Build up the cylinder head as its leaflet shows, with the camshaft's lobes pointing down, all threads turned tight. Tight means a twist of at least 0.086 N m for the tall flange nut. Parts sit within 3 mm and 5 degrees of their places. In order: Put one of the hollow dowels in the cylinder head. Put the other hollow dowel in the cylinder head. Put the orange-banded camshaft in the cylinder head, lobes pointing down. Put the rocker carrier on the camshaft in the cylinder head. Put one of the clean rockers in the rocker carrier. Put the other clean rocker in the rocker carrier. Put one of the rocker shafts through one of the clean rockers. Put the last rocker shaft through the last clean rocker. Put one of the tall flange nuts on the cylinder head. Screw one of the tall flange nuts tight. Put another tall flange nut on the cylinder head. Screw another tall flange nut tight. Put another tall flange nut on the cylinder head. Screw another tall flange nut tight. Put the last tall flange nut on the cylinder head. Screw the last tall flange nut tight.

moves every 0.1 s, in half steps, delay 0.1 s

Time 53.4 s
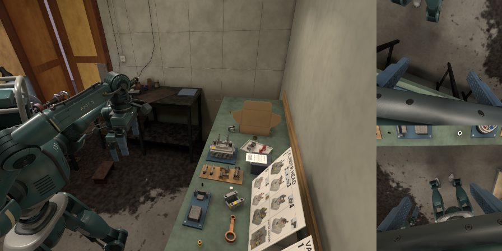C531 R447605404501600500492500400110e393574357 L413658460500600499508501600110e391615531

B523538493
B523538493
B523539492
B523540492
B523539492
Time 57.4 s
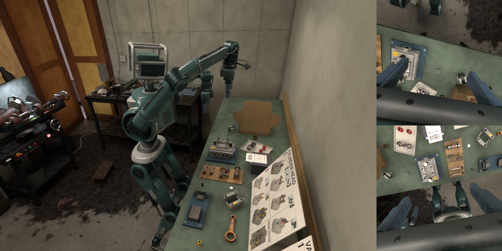C531 R546605504501600500473500404110e484574469 L522659565500600499527501596110e514615640

B503506499
B502504499
B502502500
hold
hold
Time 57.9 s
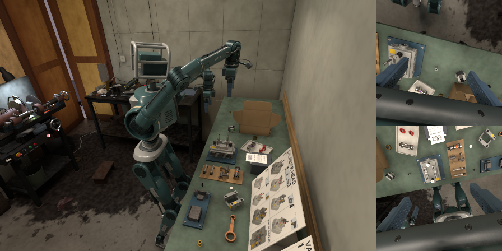C531 R548605506501600500473500404110e486574470 L524659567500600499527501596110e516615641

hold
hold
hold
hold
L510506509500500500460
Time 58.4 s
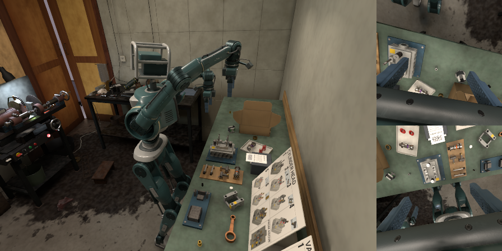C531 R548605506501600500473500404110e486574470 L524659567500600499527501596110e516615641

L521514522500500500460
L539526541500500500460
L557538559500500500460
L571548575500500500460
L581554584500500500460
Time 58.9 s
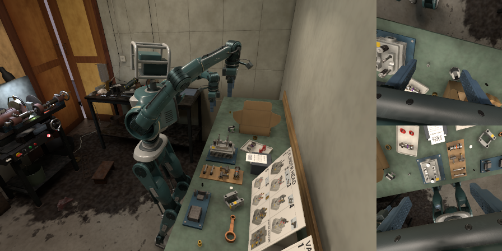C531 R548605506501600500473500404110e486574470 L537667580499600499527501596073e508623650

L585556587501498498461
L585556587
L587556587
L587556587
L587558587
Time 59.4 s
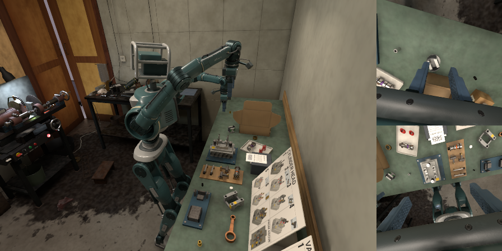C531 R548605506501600500473500404110e486574470 L560683605500600499526501596034e502629654

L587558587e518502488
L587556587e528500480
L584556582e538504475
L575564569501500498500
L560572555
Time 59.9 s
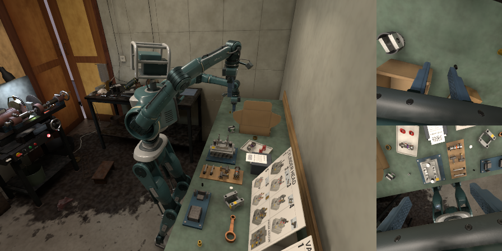C531 R548605506501600500473500404110e486574470 L581700629499600500526501596034e510631649

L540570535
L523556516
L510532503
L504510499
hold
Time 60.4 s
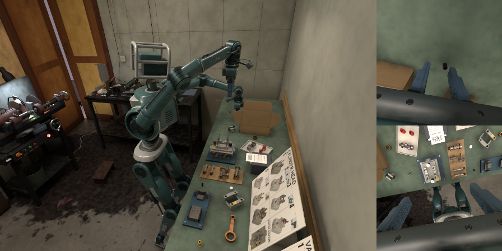C531 R548605506501600500473500404110e486574470 L587712634500600500527500596034e515635644

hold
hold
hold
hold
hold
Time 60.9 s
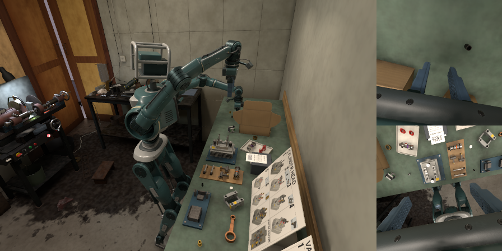C531 R548605506501600500473500404110e486574470 L587712634500600500527500596034e516635644

hold
L498472501500502500500
L497448505500510500500
L493450513500526500500
L487466519500544500500
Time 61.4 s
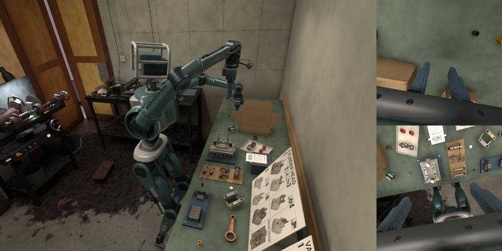C531 R548605506501600500473500404110e486574470 L586704635500600500536500593034e513633646

L482484530500564500500
L477496539500580500500
L477500541500588500500e474496520
L475500541501590498500e474494520
L474500543502590499500
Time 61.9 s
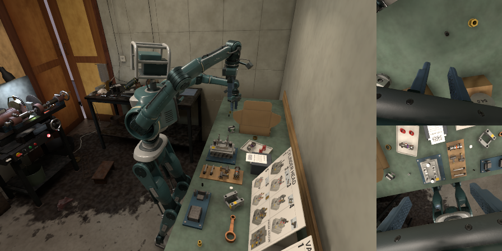C531 R548605506501600500473500404110e486574470 L580702645500600500590500544034e506632652

L474504543502588501500
L478514538500580500500
L484526531500566500500
L489542520500546500500
L493552513500526500500
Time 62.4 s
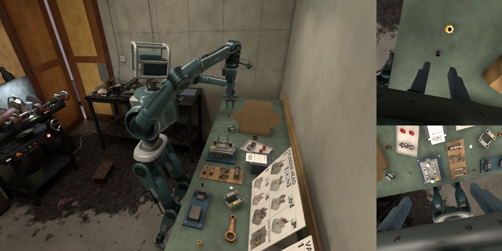C531 R548605506501600500473500404110e486574470 L574709655499600500597501477034e502633654

L497536505501512498500
hold
L500500500
hold
L502502501
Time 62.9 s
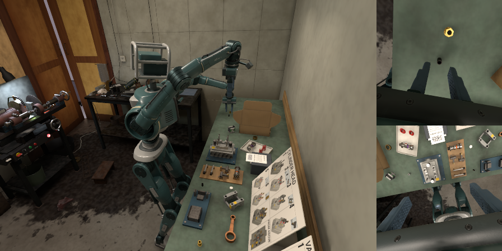C531 R548605506501600500473500404110e486574470 L574712655500600500596500473034e502634654

L502506501
L500514500
L500526500
L500536500
L501534498
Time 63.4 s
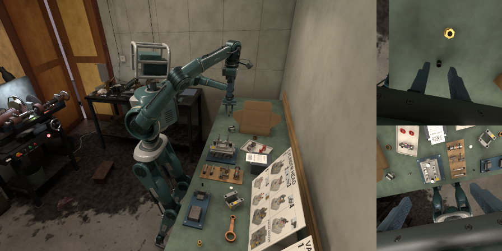C531 R548605506501600500473500404110e486574470 L574717655500600500596500474034e503635653

L500528500
L499514502
L500506500
hold
hold
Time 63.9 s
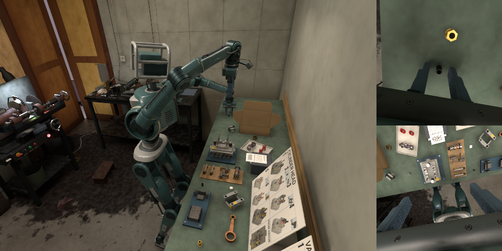C531 R548605506501600500473500404110e486574470 L574721655500600500596500474034e504637652

hold
R489508493 L500498500499500502466
R477520484
R461538469
R441556456
R426568445501500502500e452502392
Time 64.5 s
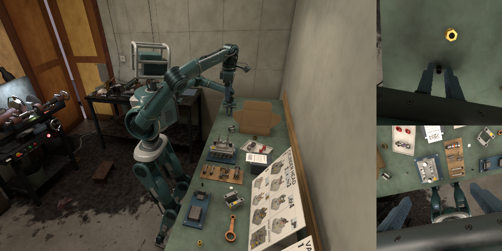C531 R541612501501600500473500404110e479571456 L574721655499600500596501474012e505637652

R417578439
R415594438
R420604444e447522418
R435600456e462524440 L500488500
R456586470e480522459 L499472496
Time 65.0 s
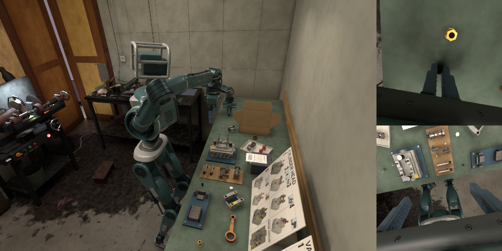C531 R519639484501600500473501404110e465576431 L574720655500600500596500474010e504636652

R475552483 L495448478
R489518493 L490426458
L484404427
L479394399
L477390382
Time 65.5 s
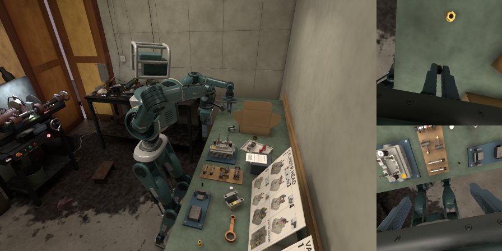C531 R516646481500600500473500404110e464578428 L571698639500600500596500474010e498632656

Re502500501 L474388371e514478493
L473392367499502502500e531476483
L474400365e544476474
L474422365e555470463
L474444365
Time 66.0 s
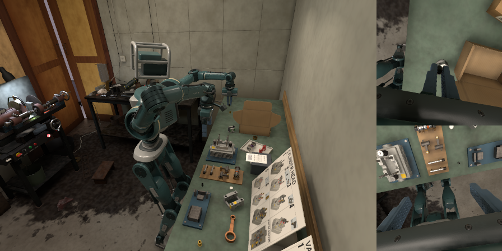C531 R516646481500600500473500404110e464578428 L565672607501600500596500473010e507626651

L474468365
L473488367
L473500367
L475502369e565478420
L475500367500502500500e560474414
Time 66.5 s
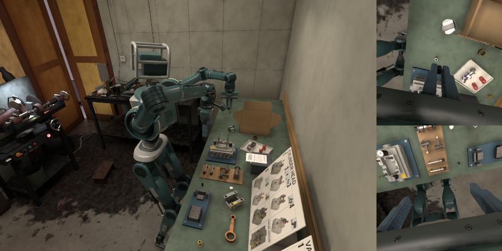C531 R516646481500600500473500404110e464578428 L558666570500600500596501473010e525620633

L475500369
L475502369
L477506370
L477530376e534502395
L478556389e525512399
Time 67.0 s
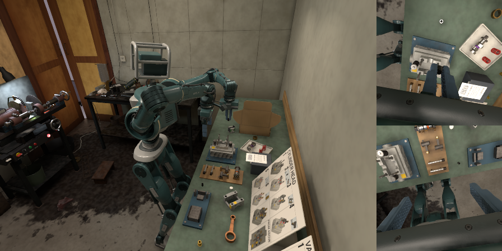C531 R516646481500600500473500404110e464578428 L552668533500600501596500472010e539617604

L485568417
L492566444
L495544472
L498518493
L500504500
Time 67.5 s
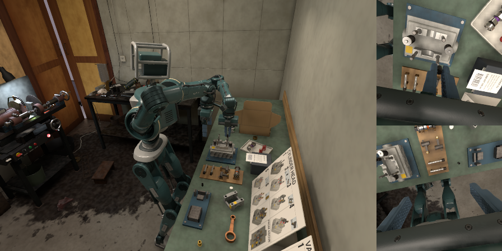C531 R516646481500600500473500404110e464578428 L548682516500600501596500472010e541622591

hold
hold
L498508499
L496518499499500502500
L496520499
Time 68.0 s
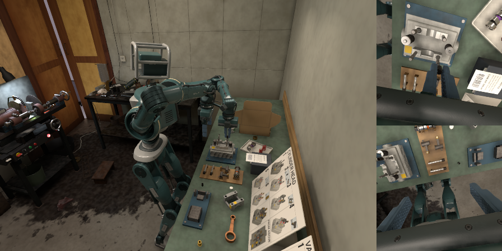C531 R516646481500600500473500404110e464578428 L548685516499600500596501472010e542624591

L498516499
L498512499
L500508500
hold
hold
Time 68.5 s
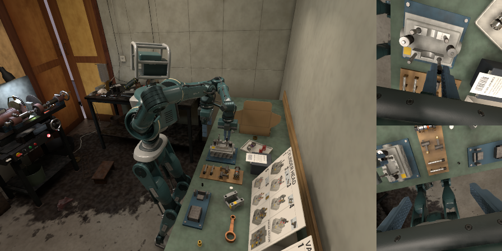C531 R516646481500600500473500404110e464578428 L548688516499600500596501472010e542625590

hold
L500506500
L502512501
L502520501
L502528501
L502530501
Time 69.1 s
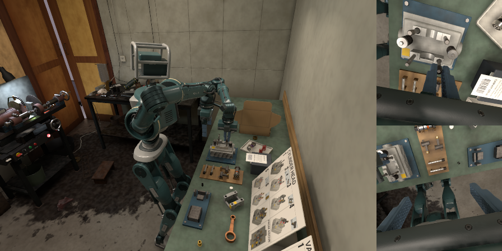C531 R516646481500600500473500404110e464578428 L548693516499600500596501472010e542628590

L502528501
L502522501
L502518501
L502516501e500502500
L502514501e500498500
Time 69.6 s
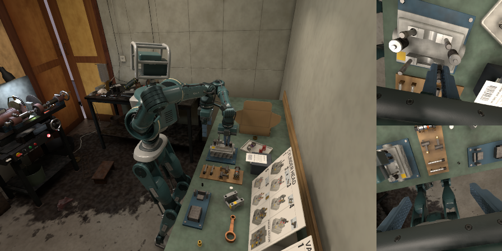C531 R516646481500600500473500404110e464578428 L548698516499600500596501472010e542630590

L502510501
L502508501
hold
hold
R499514496500490500460 L502502501500500500510
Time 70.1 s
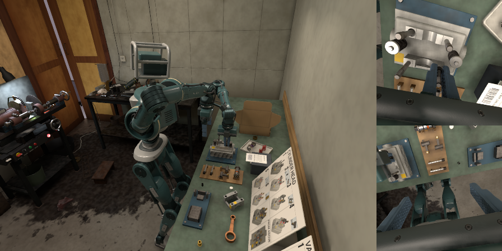C531 R516646481500600500473500404110e464578428 L548699516499600500596501472010e542631590

R497530489500478500460
R492558477500458500460
R486582467502438501460e506546462 L498496499
R482604460502424501460 L498484499
R480616458500416500460 L500468500
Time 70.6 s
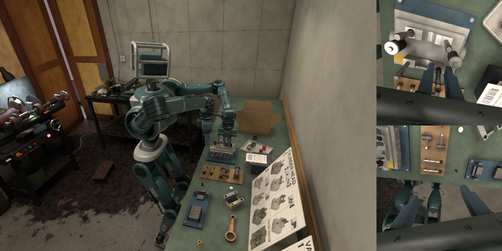C531 R513668473500600500528500404063e466589419 L548697516499600500596501472020e542630590

R479622455500410500466e504592445 L500440500
R479620455502410499500e494602445 L499418502
R479616455502412499500e488602453 L503424511
R482612458500416500500e487594463 L509444529
R486598467500434500500e488580476 L518456558
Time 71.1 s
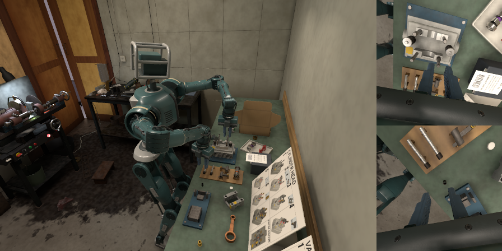C531 R508700461499600501589501455034e465615406 L549679520499600500596501472020e541621594

R490582477501452498500e491562487 L524460581500500500500
R493558486499472498500e496538493 L519470569
R498534493498488499500 L512484542
R501516496 L506494516
hold
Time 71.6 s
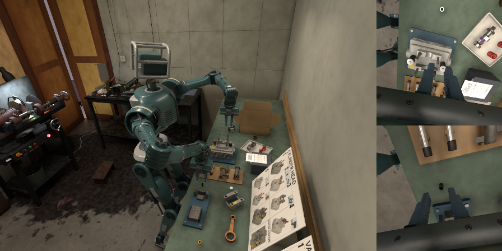C531 R507712458500600500596500472034e465625405 L553673533499600500596501472020e538619607

L500500500
hold
R499500502
R504506501
R506514500
R506526500502500499500
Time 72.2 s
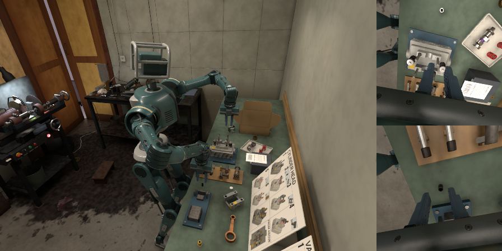C531 R507713458500600500596500472034e466626405 L553673533499600500596501472020e538619607

R502534501
R500528500
R499518502
R500510500
hold
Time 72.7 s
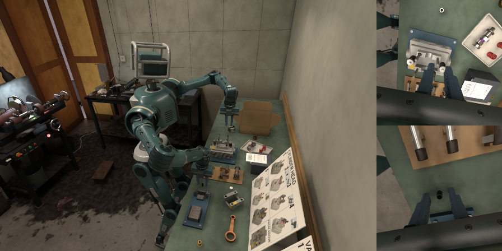C531 R508720458500600501596500472034e467629406 L553673533499600500596501472020e538619607

hold
hold
R500498500500500500466 L505496514
L510492532
R501500502 L517484560
L525478585
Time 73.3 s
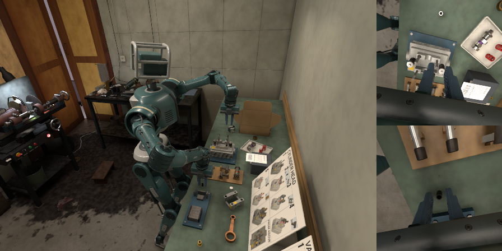C531 R508720458500600501596500472016e467629406 L554672538499600500596501472020e536619614

R500500500 L530474605e462496581
L534470614e453492585
L531472603
R500498500 L524480583
R502488501 L515488552
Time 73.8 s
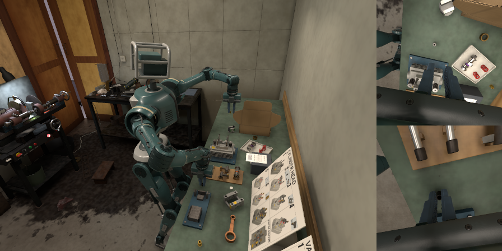C531 R508720458500600501596500472010e467629405 L562665566499600499596501472020e525619633

R503474505 L507492527
R508448519 L503496511501500498500
R516424540
R530406568
R542394592
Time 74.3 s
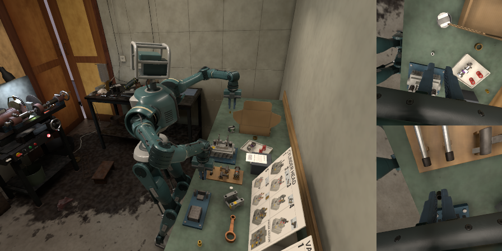C531 R511706465501600501596500471010e472622408 L564663572500600500596500472020e523619635

R549390610
R553394620e589440588
R552414623500500500500e584444599
R552436623
R554462624
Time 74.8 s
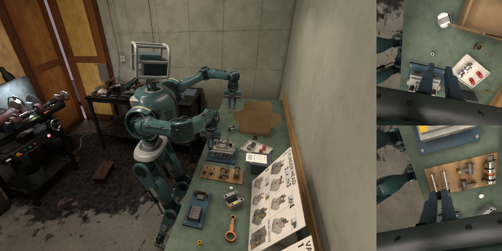C531 R524678497500600500596500472010e494608433 L564663572500600500596500472020e524619635

R555482622
R549498612e550502608
R542508600501500498500
R532526573
R523540545
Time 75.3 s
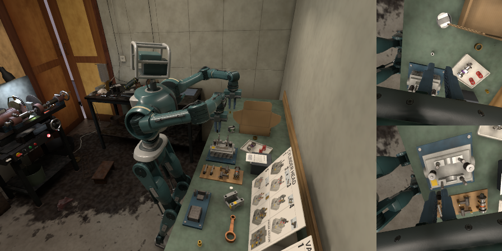C531 R536675528499600500596501472010e507610461 L564664572500600500596500472020e524619635

R513532520 L501500498
hold
hold
hold
hold
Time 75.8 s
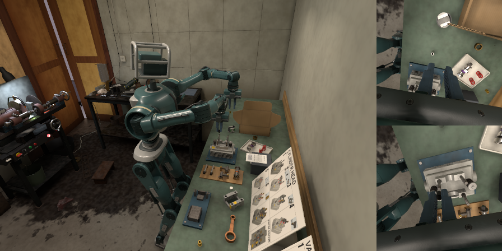C531 R538681532500600501596500472010e508613464 L564664572500600500596500472020e524619635

R500500500
R500506500
R499514502498500499500
R501520502
R501518502
R499514502
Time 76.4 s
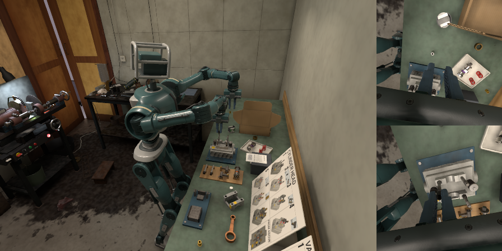C531 R538684532500600500596500471010e509615465 L564664572500600500596500472020e524619635

R500510500
R500508500
hold
hold
hold
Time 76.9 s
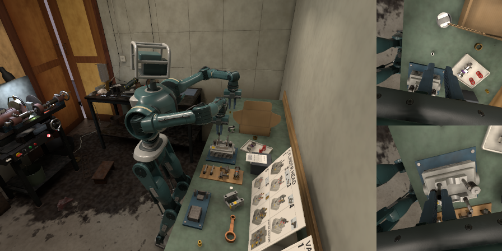C531 R538686532500600500596500472010e509616465 L564664572500600500596500472020e524619635

R500504500
R500512500
R500520500
R500526500e502506507
R500530500
R500526500
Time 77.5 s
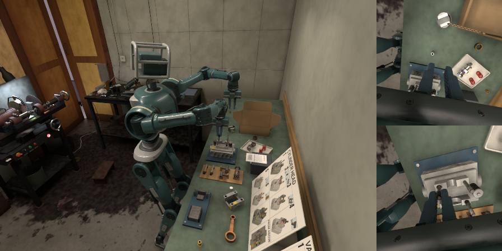C531 R538691533500600500596500472010e510618466 L564664572500600500596500472020e524619635

R501522498
R500518500
R500514500
R500512500
R500510500
